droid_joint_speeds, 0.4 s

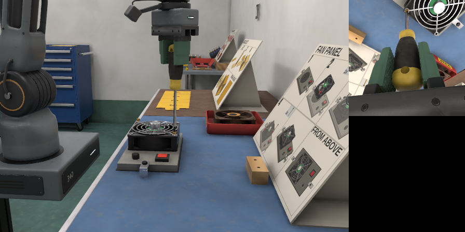R joints 7 2 100 0 78 124, 442 -48 234, 1 1 -100, -75 66 0, 31. Torso joints 398. Base. Camera 503 -768 288, -8 97 -25, 100 9 1

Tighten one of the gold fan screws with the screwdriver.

[0.00, 0.00, -0.04, 0.00, 0.05, -0.02, 0.77, 0.000, 0.000, 0.000, 0.000]
